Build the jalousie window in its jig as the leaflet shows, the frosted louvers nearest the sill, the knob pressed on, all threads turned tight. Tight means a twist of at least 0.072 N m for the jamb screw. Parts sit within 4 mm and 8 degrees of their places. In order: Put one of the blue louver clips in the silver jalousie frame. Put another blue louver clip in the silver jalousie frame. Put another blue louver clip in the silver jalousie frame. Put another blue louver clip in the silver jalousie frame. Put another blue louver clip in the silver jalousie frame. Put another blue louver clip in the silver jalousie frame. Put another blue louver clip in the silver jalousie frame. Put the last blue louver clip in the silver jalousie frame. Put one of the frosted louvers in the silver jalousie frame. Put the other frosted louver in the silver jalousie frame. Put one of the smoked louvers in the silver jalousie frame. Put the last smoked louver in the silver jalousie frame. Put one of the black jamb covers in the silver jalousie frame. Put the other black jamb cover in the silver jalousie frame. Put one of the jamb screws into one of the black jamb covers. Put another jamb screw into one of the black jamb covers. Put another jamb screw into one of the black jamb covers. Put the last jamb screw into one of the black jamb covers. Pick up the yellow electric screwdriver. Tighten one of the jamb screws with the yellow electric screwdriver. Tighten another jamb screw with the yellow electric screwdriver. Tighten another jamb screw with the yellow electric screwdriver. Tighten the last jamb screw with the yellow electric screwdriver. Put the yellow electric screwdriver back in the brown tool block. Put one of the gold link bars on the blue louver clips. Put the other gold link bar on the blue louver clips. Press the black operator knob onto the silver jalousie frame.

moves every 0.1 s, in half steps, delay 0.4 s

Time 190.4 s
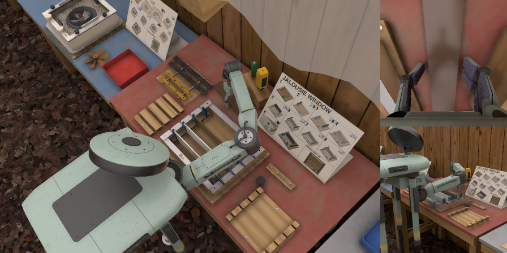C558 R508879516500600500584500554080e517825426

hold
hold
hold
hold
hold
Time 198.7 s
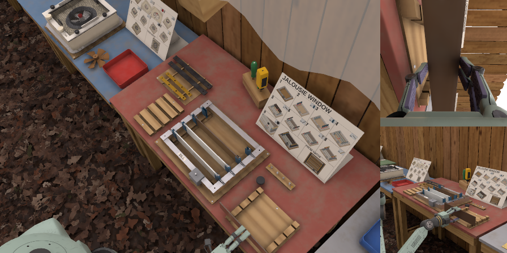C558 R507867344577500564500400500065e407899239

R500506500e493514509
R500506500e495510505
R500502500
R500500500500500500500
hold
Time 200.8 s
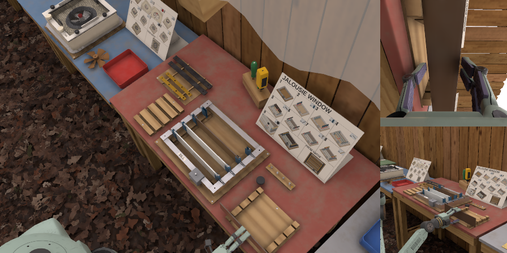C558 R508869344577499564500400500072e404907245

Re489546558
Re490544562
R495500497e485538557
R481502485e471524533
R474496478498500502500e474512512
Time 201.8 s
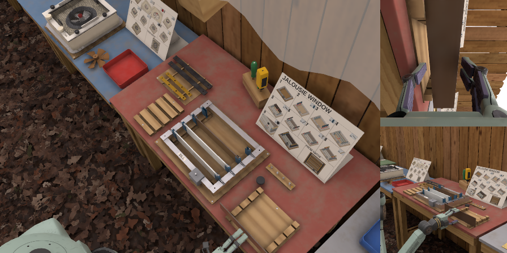C558 R504868341577501564501400501072e398924265

R504452501477500530460
R505454503474500529460
R505456503474500529460
R507456505476500528460
R509456507477500530466
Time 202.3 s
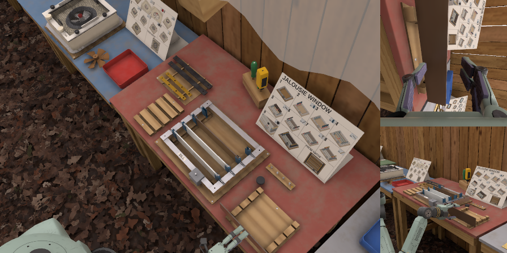C558 R504857340572533561526406521072e427897248

R512460510475500531500
R514464512474500529500
R516468514474500529500
R516478514476500528500
R512494512476500528500e532418545
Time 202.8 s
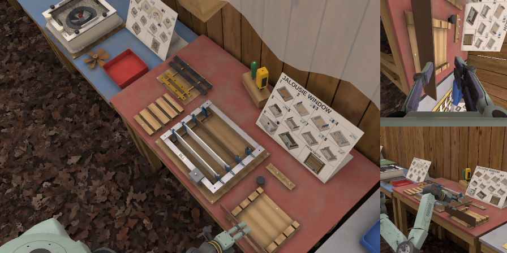C558 R505847342560562551547421539040e445868246

R510506511475500531500e518410536
R507518505474502529500e504406526
R505524503476502528500e501412528
R504530501476500528500e502422536
R502534502476500528500e505436542
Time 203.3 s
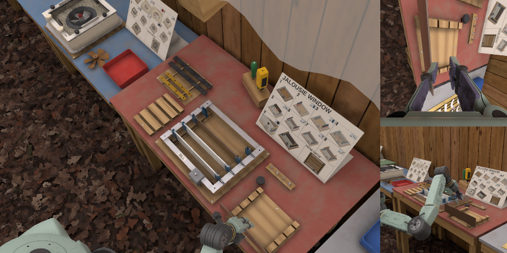C558 R509840345537587532567451556024e458836259

R500536500478500526500e511464545
R500534498482500523500
R500528498486500516500
R500518500490500512500
R500508500
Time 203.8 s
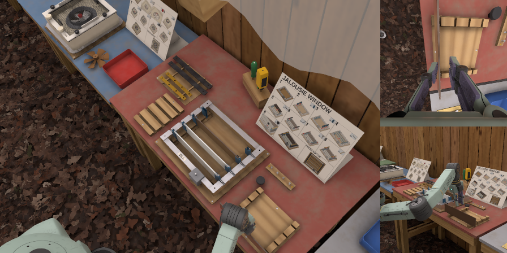C558 R510847346514598512576482563024e459819266

hold
hold
R500514500
R500530500e496500490
R502540500e492492489
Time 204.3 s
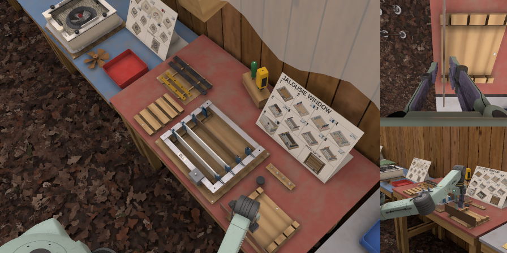C558 R510853346500600500577500564024e462818274

R500538500e494498489
R500534500
R500526500
hold
R500502500
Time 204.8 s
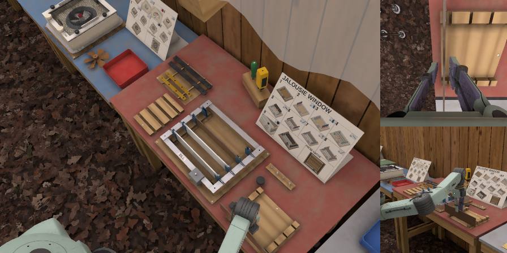C558 R510859346500600500577500564024e461818272

hold
R500500500500500500476
hold
hold
hold
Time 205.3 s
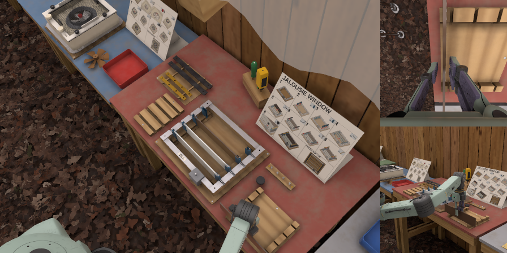C558 R510864346500600500577500564024e462820272

hold
hold
hold
hold
hold
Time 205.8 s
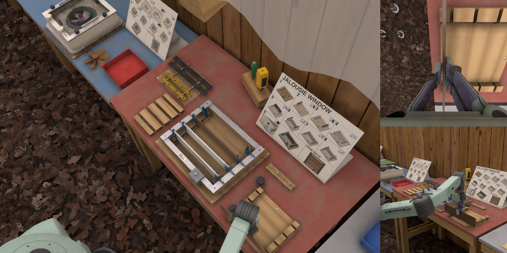C558 R510864346500600500577500564005e462820272

hold
R500478500
R498456502
R482438513
R461436525
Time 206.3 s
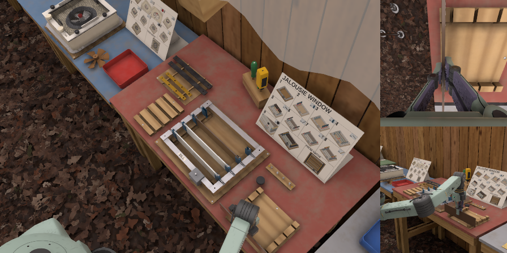C558 R510864346500600500577500564004e462820272

R443442538
R434454543
R436464543
R441470538
R458480527
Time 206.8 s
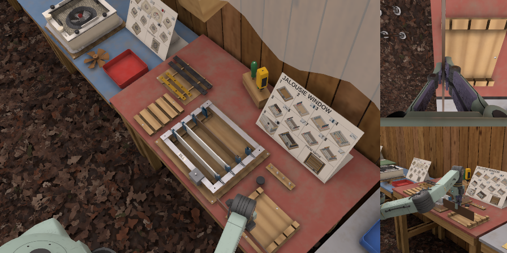C558 R505851350500600500577500564004e460812275

R473486519
R486492510
hold
hold
hold
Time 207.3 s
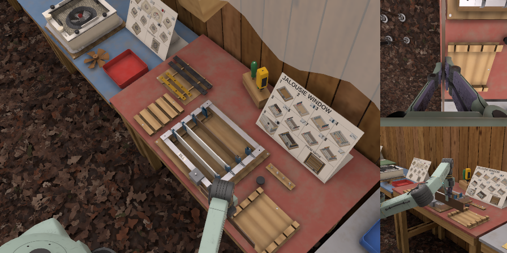C558 R491843359500600500577500564004e459807278

hold
B501500500
B503503500
B508508500
B514513500
B520518500
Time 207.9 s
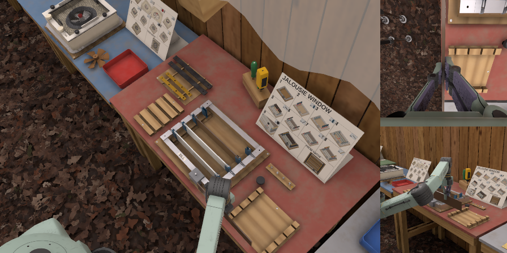C558 R489842360500600500577500564004e459807279

B524523500
R500500500 B529528500
B533532500
B537535499
B540538499
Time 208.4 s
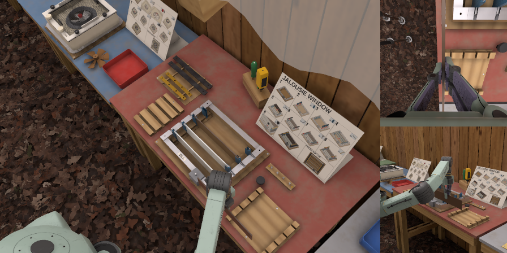C558 R490842369500600500577500564004e461807290

B542540500
B543541500
B544542500
B545544500
B544542500
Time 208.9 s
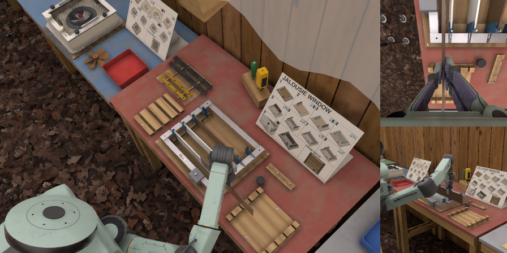C558 R493842392500600500577500564004e463807311

B543541499
B541539499
B539537500
B534533500
B531530500
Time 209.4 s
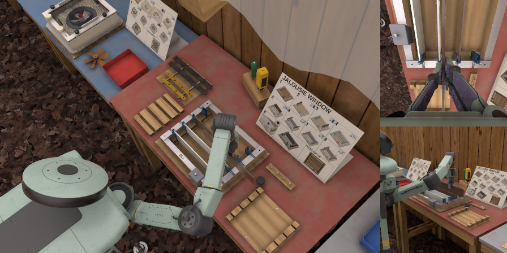C558 R497842425500600500577500564004e467807344

B527525500
B521520500
B516515500
B510510500
B505505500
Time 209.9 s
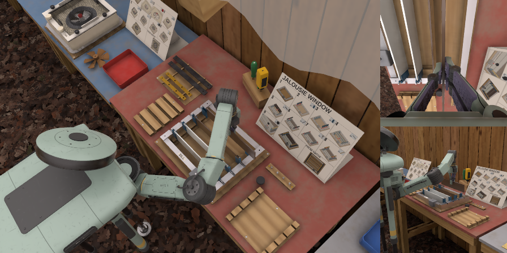C558 R500842454500600500577500564004e471807375

hold
hold
hold
hold
R480500511
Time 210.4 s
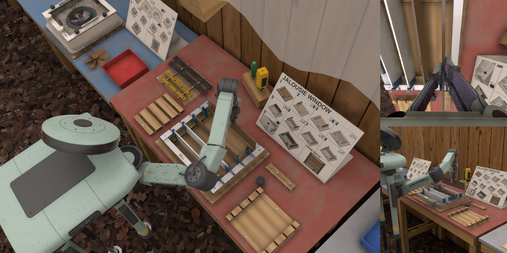C558 R502842463500600500577500564004e471807382

R463502522
R467512522
R480520513
R491516508
hold
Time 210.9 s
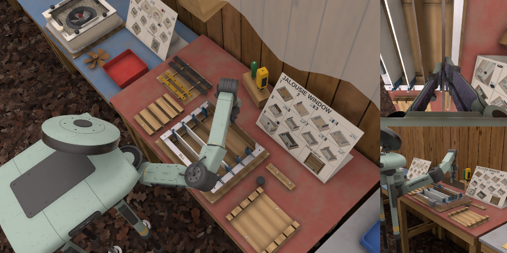C558 R499842464500600500577500564004e471806382

hold
hold
R500500500
R498502500498498502500
R498504500
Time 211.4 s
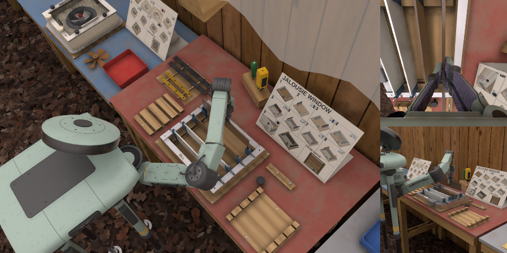C558 R495845467500600500577500564004e472807383

R500508500
R500510500
R500510500
R500510500
R500510500
R500510500
R500510500
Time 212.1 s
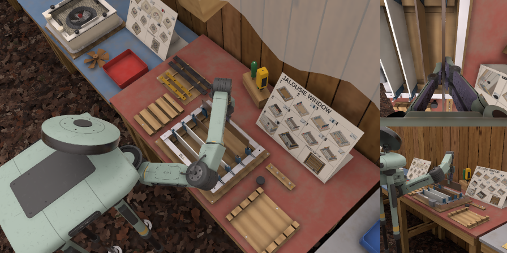C558 R495847467499600499576501564004e472808383

R500510500
R500510500
R500508500
R500504500
hold
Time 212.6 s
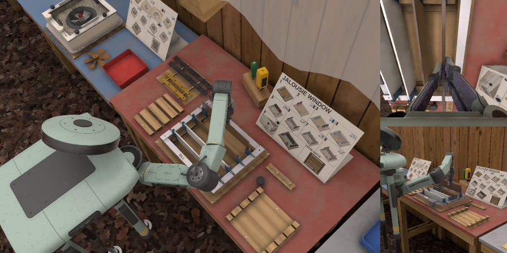C558 R495850467499600499576501565004e473809382

hold
R500520500
R500540500
R500552500
R500550500
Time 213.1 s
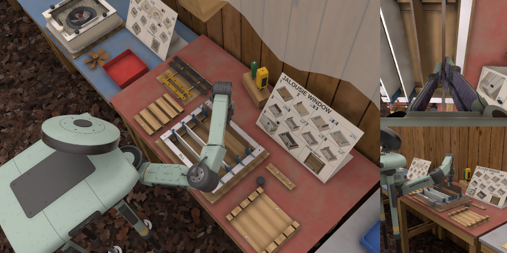C558 R495852467499600499576501564004e473810382

R498544500
R500532500
R500518500
hold
hold
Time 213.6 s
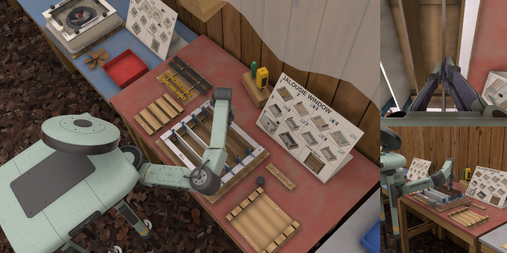C558 R495864467499600499576501564004e475816381

R500500500500500500518
hold
hold
hold
hold
hold
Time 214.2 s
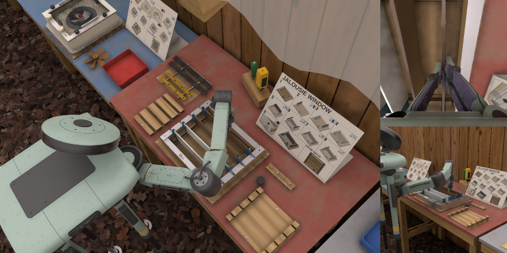C558 R495867467499600499576501564005e475817380

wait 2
R500474502
R497448507
R484432527
R472432553
R460448576
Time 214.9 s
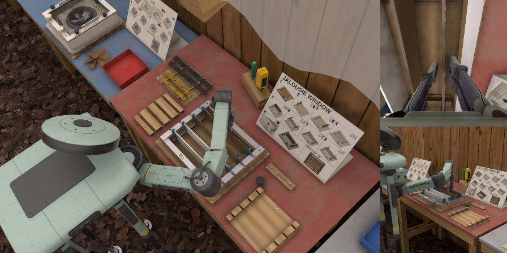C558 R495867467499600499576501564024e475817380

R452470591500500498515
R451490595
R449500598502500500500
R449502598
R449502598e503506593
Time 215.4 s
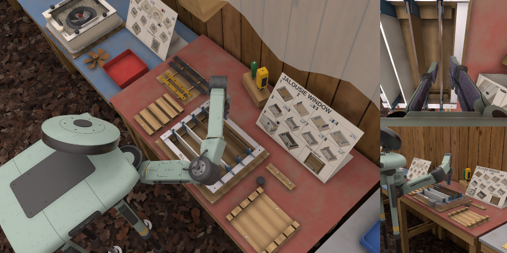C558 R489851477499600499576501565024e475809391

R449504598e502518599
R449506598e494516598
R449504598
R449502596
R451502595
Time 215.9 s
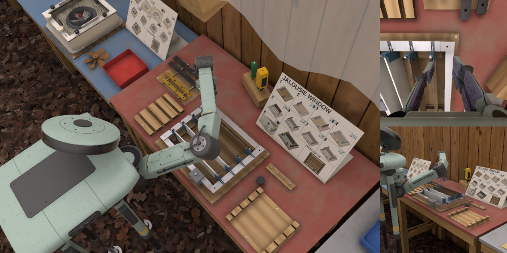C558 R474850506499600499576501564039e476807421

R451504597
R449506598
R449512596
R454528591
R457544586
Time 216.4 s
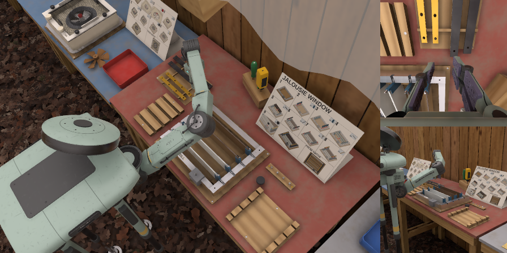C558 R461851532499600499576501564039e469809447

R470560564
R480570540
R493562519504500497500
R497544509
R500522502
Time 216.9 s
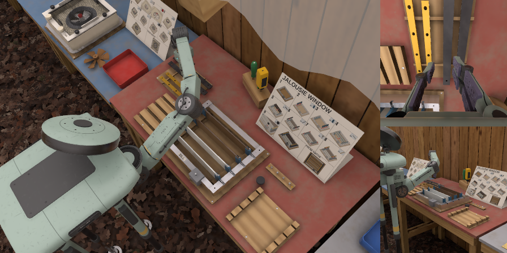C558 R449857554499600499576501564039e458813467

hold
hold
hold
hold
R502514498
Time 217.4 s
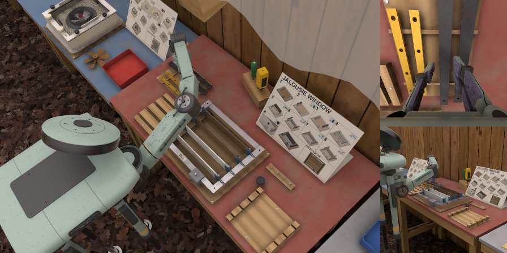C558 R446870560500600500576500565039e457819471

R502528498
R502532500
R498524500
R498512500
hold
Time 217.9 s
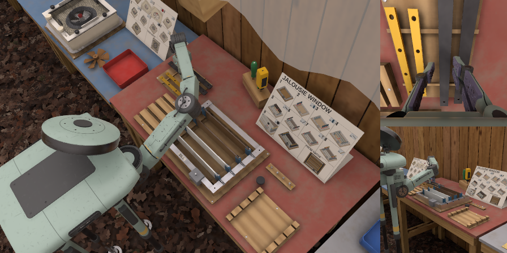C558 R446872560500600500576500564039e457820471

hold
R500500500500500500478
hold
hold
hold
hold
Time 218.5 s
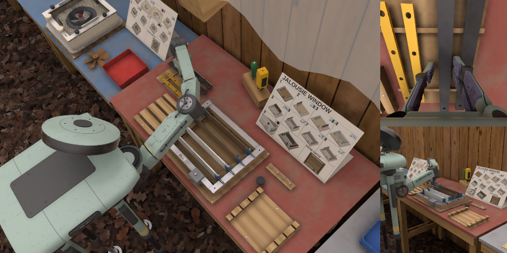C558 R446876560500600500576500564039e458822470

hold
hold
hold
hold
hold
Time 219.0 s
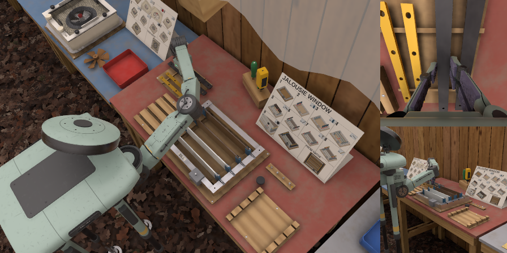C558 R446876560500600500576500564026e458822470

R500480500500496500500
R500458498500488500500
R499442494500478500500
R500438488500470500500
R501442480498466500500
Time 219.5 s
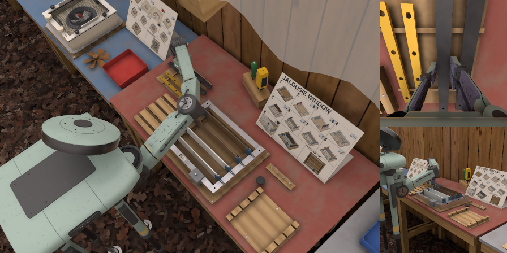C558 R446875560500600500576500565026e458822470

R499448472498464500500
R500460464500464500500
R499468456500464500500
R500476449498464500500
R499484441498464500500
